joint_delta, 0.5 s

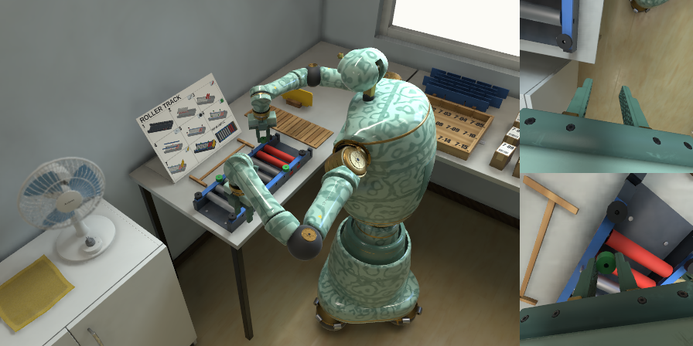R joints 96 11 -82 85 -138 120 90, 516 -9 906, -1 -1 -100, -84 -53 1, 27. L joints 142 95 -113 124 -132 132 -122, 360 439 973, 1 0 -100, -97 25 -1, 41. Torso joints 237. Base. Camera -135 1190 1998, 36 -63 -69, -89 -45 -5

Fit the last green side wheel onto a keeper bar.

R512386496342505473467473 L500500500500501500500500 B500500500
